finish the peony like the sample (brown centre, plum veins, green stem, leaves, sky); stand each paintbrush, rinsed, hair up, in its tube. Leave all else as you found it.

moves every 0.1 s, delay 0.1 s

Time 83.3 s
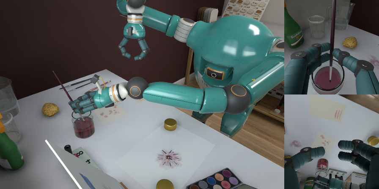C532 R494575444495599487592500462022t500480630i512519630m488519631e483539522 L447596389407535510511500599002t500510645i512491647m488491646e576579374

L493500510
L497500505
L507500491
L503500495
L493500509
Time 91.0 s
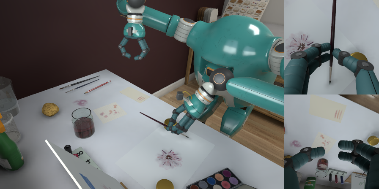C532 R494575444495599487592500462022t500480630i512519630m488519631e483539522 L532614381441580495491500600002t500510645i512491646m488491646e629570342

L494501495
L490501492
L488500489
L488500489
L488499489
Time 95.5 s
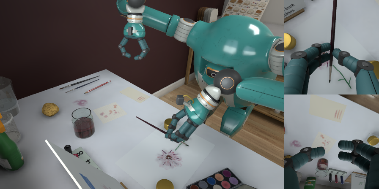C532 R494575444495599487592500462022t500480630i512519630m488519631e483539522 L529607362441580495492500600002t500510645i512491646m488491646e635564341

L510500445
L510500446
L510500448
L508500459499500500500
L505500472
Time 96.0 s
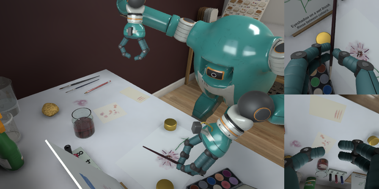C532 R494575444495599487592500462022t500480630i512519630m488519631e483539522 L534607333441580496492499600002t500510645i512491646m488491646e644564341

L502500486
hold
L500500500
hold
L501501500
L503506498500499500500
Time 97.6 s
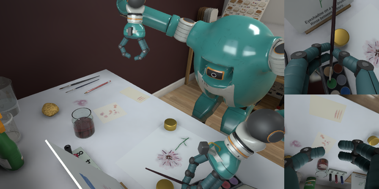C532 R494575444495599487592500462022t500480630i512519630m488519631e483539522 L535612326441581495491500600002t500510645i512491646m488491646e644565341

L500500492
L500500498
L499500508
L499500505
L499499495
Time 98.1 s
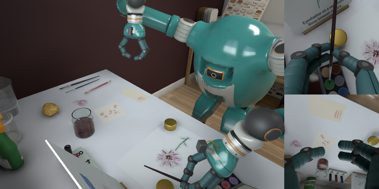C532 R494575444495599487592500462022t500480630i512519630m488519631e483539522 L535612326441581495491500600002t500510645i512491646m488491646e644565341

L501495493
L502490501
L500488521
L497490542
L495495552
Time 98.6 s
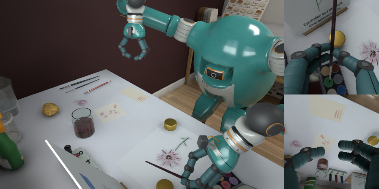C532 R494575444495599487592500462022t500480630i512519630m488519631e483539522 L535608328441580495491500600002t500510645i512491646m488491646e644564341

L495499553
L494505552
L495510549
L496514537501500500500
L498515522e493505500
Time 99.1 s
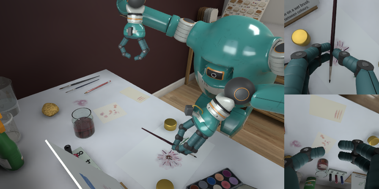C532 R494575444495599487592500462022t500480630i512519630m488519631e483539522 L533609356441580494491500600002t500510645i512491646m488491646e640565341

L498512510
L497507503
L498504500
L499502499
hold
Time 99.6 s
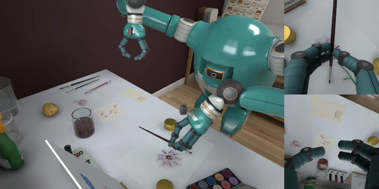C532 R494575444495599487592500462022t500480630i512519630m488519631e483539522 L531614362441580495490500600002t500510645i512491646m488491646e637567341

L500500500
hold
hold
L499501501
L500501505
L501500509
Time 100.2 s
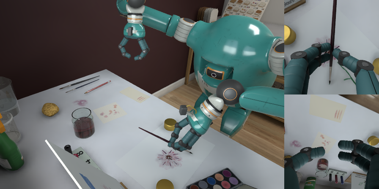C532 R494575444495599487592500462022t500480630i512519630m488519631e483539522 L531614362441580495491499600002t500510645i512491646m488491646e637567341

L501500512
L498500512
L496500511
L493500510
L491500508
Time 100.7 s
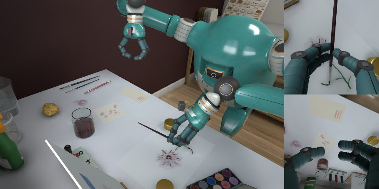C532 R494575444495599487592500462022t500480630i512519630m488519631e483539522 L531614368441580495491500600002t500510645i512491646m488491646e635568341

L491500507
L496497504
L502495500
L508495488
L511497478
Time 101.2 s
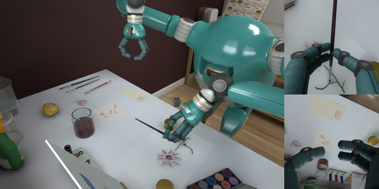C532 R494575444495599487592500462022t500480630i512519630m488519631e483539522 L528613370441580495490500600002t500510645i512491646m488491646e631568342

L509499479
L505501488
L501504494
L498506498
L495505505
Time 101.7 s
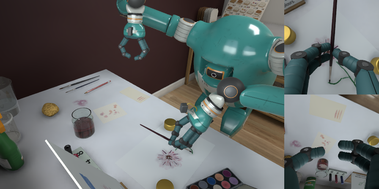C532 R494575444495599487592500462022t500480630i512519630m488519631e483539522 L532613363441580495491499600002t500510645i512491646m488491646e637567341

L495502510
L495500512
L495500512
L494500512
L495499512
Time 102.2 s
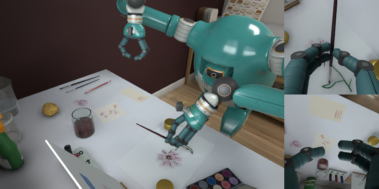C532 R494575444495599487592500462022t500480630i512519630m488519631e483539522 L529614367441580495491500600002t500510645i512491646m488491646e633569342

L499497507
L503495501
L507495488
L510497478e519490498
L510500479
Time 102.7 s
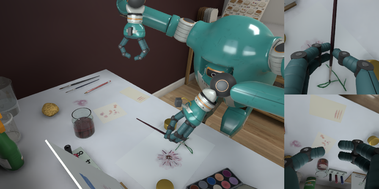C532 R494575444495599487592500462022t500480630i512519630m488519631e483539522 L529612368441580495491500600002t500510645i512491646m488491646e633568342

L506501487
L500504494i500512495m500511496
L496506499
L494505503
L492502506
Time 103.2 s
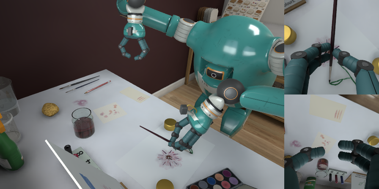C532 R494575444495599487592500462022t500480630i512519630m488519631e483539522 L531614362441580495491499600002t500510645i512491646m488491647e637567341

L491500507
L492500509
L495500510
L497500512
L500500512
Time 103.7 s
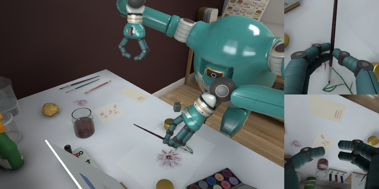C532 R494575444495599487592500462022t500480630i512519630m488519631e483539522 L527614366441580495491500600002t500510645i512491647m488491647e632569342

L501499511
L503497508
L500493504
L482486504
L462479506500501501500
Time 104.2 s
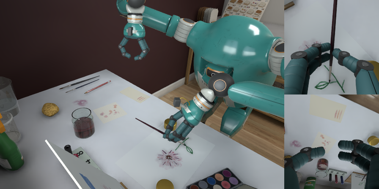C532 R494575444495599487592500462022t500480630i512519630m488519631e483539522 L528613371441580495490500600002t500510645i512491647m488491647e630569342

L452476508500501502500
L452476508
L452476508500500502500
L452476508500501503500
L452475508500502505500
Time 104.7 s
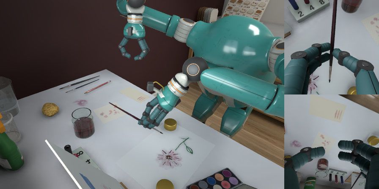C532 R494575444495599487592500462022t500480630i512519630m488519631e483539522 L505601375439579496492499600002t500510645i512491647m488491647e608566347

L453475509500502506500
L455475509500502508500
L457474509500503510500
L459474509500504513500
L460475510500504516500
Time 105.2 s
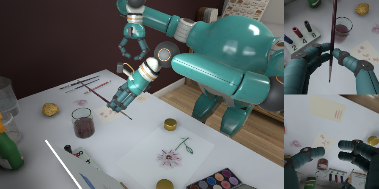C532 R494575444495599487592500462022t500480630i512519630m488519631e483539522 L480587380430572499496498600002t500510645i512491647m488491647e590562358

L461476509500505517500
L461479509500505518500
L461486509500505518500
L463494509499504516500
L469499507499503513500
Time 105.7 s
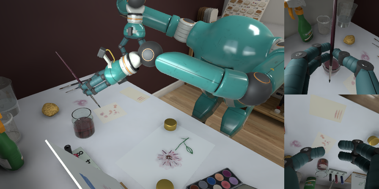C532 R494575444495599487592500462022t500480630i512519630m488519631e483539522 L458575386412548507506498600002t500510645i512491647m488491647e580565366

L479501505500502509500
L490501502
L497500500500500502500
hold
L500501500
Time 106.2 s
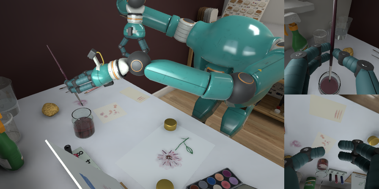C532 R494575444495599487592500462022t500480630i512519630m488519631e483539522 L448575388407535509510499600002t500510645i512491647m488491647e575568373

L500502500i500511495m500512495
L500509501
L500518501501501500500
L500529500
L500537499
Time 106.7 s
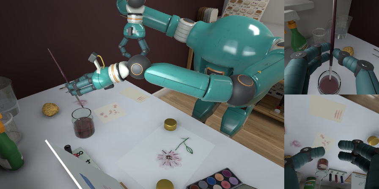C532 R494575444495599487592500462022t500480630i512519630m488519631e483539522 L448579388407535510510499599002t500510645i512491647m488491647e576570372

L500540500
L501537499
L504523496
L505508494500500499500
L497500503
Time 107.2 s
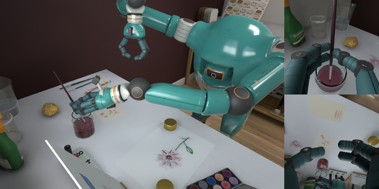C532 R494575444495599487592500462022t500480630i512519630m488519631e483539522 L448597388407535510510499599002t500510645i512491647m488491647e577580373

L490499512
L497500504
L509496488
L509477488
L502457498
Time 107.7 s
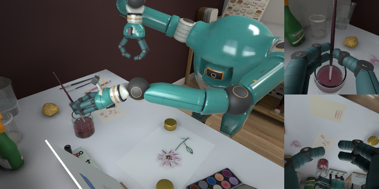C532 R494575444495599487592500462022t500480630i512519630m488519631e483539522 L448596387407536510510499599002t500510645i512491647m488491647e577580372

L498446505
L502450503
L517464491500500499500
L533482480500499498500
L541498474
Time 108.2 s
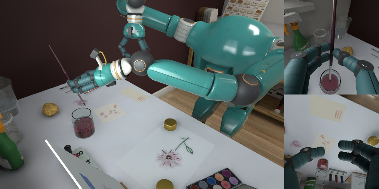C532 R494575444495599487592500462022t500480630i512519630m488519631e483539522 L452573386407536510510499599002t500510645i512491647m488491647e579567369

L543506473500500498500
L543510473500500497500
L544509473500500497500
L544510473500499497500e542501477
L542510472500499496500e543497480
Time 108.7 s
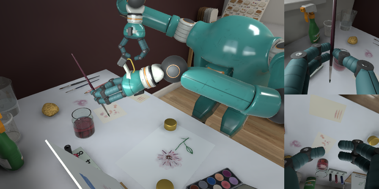C532 R494575444495599487592500462022t500480630i512519630m488519631e483539522 L475575371409540509509498600002t500510645i512491647m488491647e599570352

L540510473501499495500
L540512472501499494500
L540513472500498492500
L538513473500498491500
L537515473500497490500
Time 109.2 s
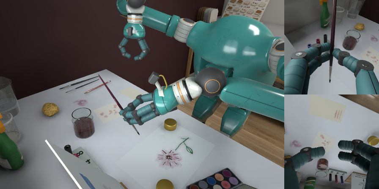C532 R494575444495599487592500462022t500480630i512519630m488519631e483539522 L497581356413549506506497600002t500510645i512491647m488491647e621568343

L536516472500497489500
L536518471500497488500
L535518472500496488500
L535520472500495487500
L535522472500496487500
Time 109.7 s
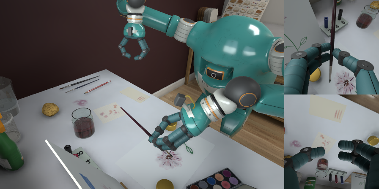C532 R494575444495599487592500462022t500480630i512519630m488519631e483539522 L516590341424565501499497600002t500510645i512491647m488491647e635565341

L534526473500496488500
L531529476500496489500
L523526482499497491500
L515520487499498494500e505498500
L507511494
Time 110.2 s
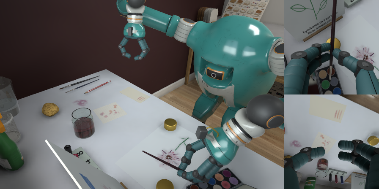C532 R494575444495599487592500462022t500480630i512519630m488519631e483539522 L534604327439579496491498600002t500510645i512491647m488491647e643565341

hold
hold
L500500500
L500501500m500512494
L502506497
L504511495
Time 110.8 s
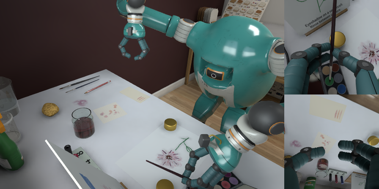C532 R494575444495599487592500462022t500480630i512519630m488519631e483539522 L535607326441581495491499600002t500510645i512491647m488491647e644564341

L502512496
L499508499
L497504506
L497501510
L499500502
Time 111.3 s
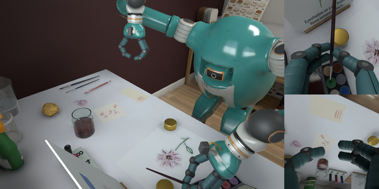C532 R494575444495599487592500462022t500480630i512519630m488519631e483539522 L536612325441581495491499600002t500510645i512491647m488491646e644566341

L500500492
L499500497
L498500507
L499500502
L500500492
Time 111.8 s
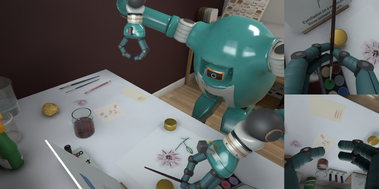C532 R494575444495599487592500462022t500480630i512519630m488519631e483539522 L535612326441581495491499600002t500510645i512491647m488491646e644566341

L499500498
L498500509
L498500505
L500499495
L502495493
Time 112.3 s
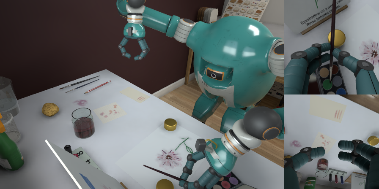C532 R494575444495599487592500462022t500480630i512519630m488519631e483539522 L535612326441581495491499600002t500510645i512491647m488491646e643566341

L502490500
L498488520
L493490539
L491495549
L491499550500500499500
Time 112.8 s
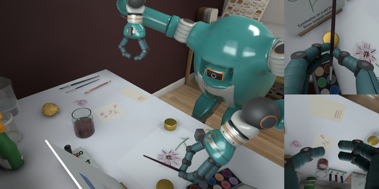C532 R494575444495599487592500462022t500480630i512519630m488519631e483539522 L534607333441580495491499600002t500510645i512491647m488491646e643564341

L490500550
L489500550e482500500
L490500550
L491501549
L491506548
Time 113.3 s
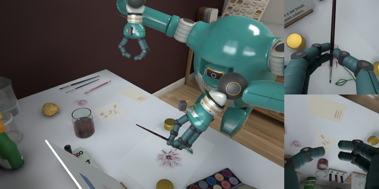C532 R494575444495599487592500462022t500480630i512519630m488519631e483539522 L529607360441581495490500600002t500510645i512491647m488491646e635565341

L491511543
L493514532
L496514520
L497511509
L497508502
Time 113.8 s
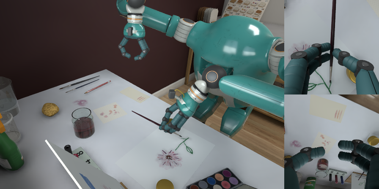C532 R494575444495599487592500462022t500480630i512519630m488519631e483539522 L525612380441581495490499600002t500510645i512491647m488491646e623570343

hold
hold
L500500499
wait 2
L500500500
hold
L500500499500500501500
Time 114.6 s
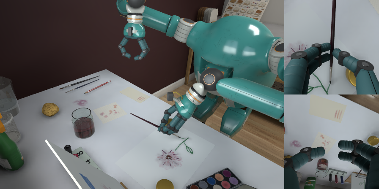C532 R494575444495599487592500462022t500480630i512519630m488519631e483539522 L524614380441581495491499600002t500510645i512491647m488491646e622571343

L498500501
L495500505
L492500508
L491500507
L490500505
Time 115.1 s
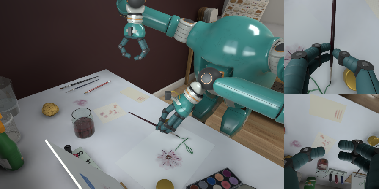C532 R494575444495599487592500462022t500480630i512519630m488519631e483539522 L522614382441580495491499600002t500510645i512491647m488491646e620572344

L489500502
L488500500
L488500498
L491498498
L498495499
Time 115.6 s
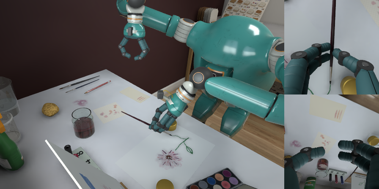C532 R494575444495599487592500462022t500480630i512519630m488519631e483539522 L516614383441581495491499600002t500510645i512491647m488491646e615573346

L509494498
L521496495e520492494
L524499493
L518501495
L508504498
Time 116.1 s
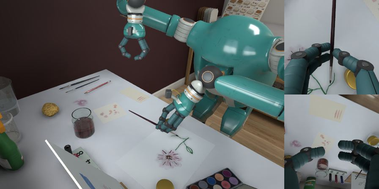C532 R494575444495599487592500462022t500480630i512519630m488519631e483539522 L523612380441580495490499600002t500510645i512491647m488491646e621570344

L500505499
L495505500
L491503502
L488501503
L487499504
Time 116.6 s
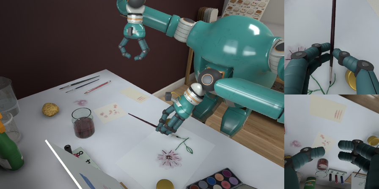C532 R494575444495599487592500462022t500480630i512519630m488519631e483539522 L522614380441580495491499600002t500510645i512491647m488491646e621572344

L487499504
L488500504
L491499502
L498496502
L509494499
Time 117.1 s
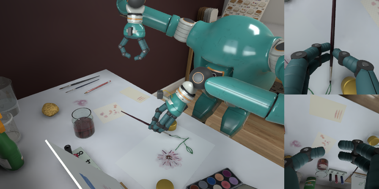C532 R494575444495599487592500462022t500480630i512519630m488519631e483539522 L516614382441580495491499600002t500510645i512491647m488491646e615572346

L521495494
L524498493
L518501495
L508504498
L500506499
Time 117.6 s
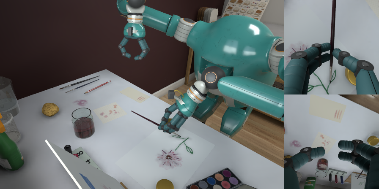C532 R494575444495599487592500462022t500480630i512519630m488519631e483539522 L525612380441580495490499600002t500510645i512491647m488491646e623571343

L495506499
L491503498
L489500498
L488500499
L488500501
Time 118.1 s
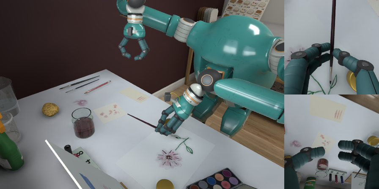C532 R494575444495599487592500462022t500480630i512519630m488519631e483539522 L521614379441580495491499600002t500510645i512491647m488491646e621572344

L489500504
L490500506
L491500508
L495498507
L500495504
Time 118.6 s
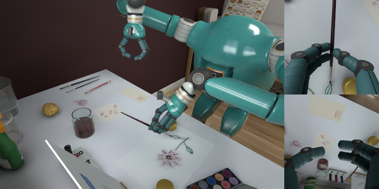C532 R494575444495599487592500462022t500480630i512519630m488519631e483539522 L516614382441580495491499600002t500510645i512491647m488491646e615573346

L507486494
L514473480
L516469475e524477492
L513475480
L508486488
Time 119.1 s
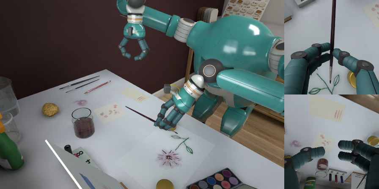C532 R494575444495599487592500462022t500480630i512519630m488519631e483539522 L521603375441580495490499600002t500510645i512491647m488491646e621567343

L503494495
hold
hold
L500500500
L494498501
L484495502
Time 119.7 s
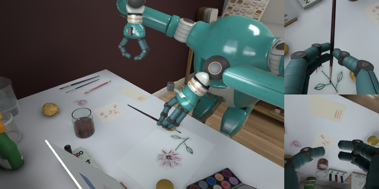C532 R494575444495599487592500462022t500480630i512519630m488519631e483539522 L522601373441580495491499600002t500510645i512491647m488491646e624564343

L472491504500500501500
L460487506500501502500
L453485507500501502500
L451484508500501503500m500511496
L452483508500501504500
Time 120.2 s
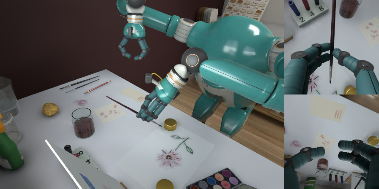C532 R494575444495599487592500462022t500480630i512519630m488519631e483539522 L503595376439579496492499600002t500510645i512491647m488491646e608564347

L453482508500501505500
L454481508499502506500
L456482508499503509500
L457481508500504512500
L460479508500505515500
